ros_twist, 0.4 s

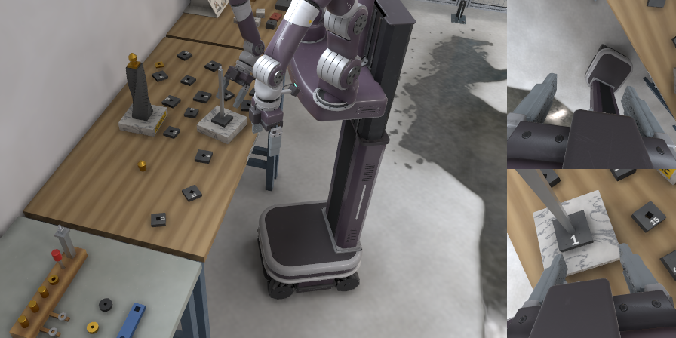R 357 -153 80, 51 46 -73, 67 -74 0, 76. L 302 359 322, 1 0 -100, 29 -96 0, 94. Base. Camera 496 1361 1224, -11 -70 -71, -99 14 2

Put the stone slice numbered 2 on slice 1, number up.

right_twist: {linear: {x: -0.073, y: -0.285, z: -0.025}, angular: {x: -0.01, y: 0.01, z: -1.00}}
right_gripper: {position: 0.076}
left_twist: {linear: {x: 0.000, y: -0.002, z: 0.001}, angular: {x: 0.00, y: 0.00, z: 0.00}}
left_gripper: {position: 0.094}
cmd_vel: {linear: {x: 0.000, y: 0.000}, angular: {z: 0.000}}
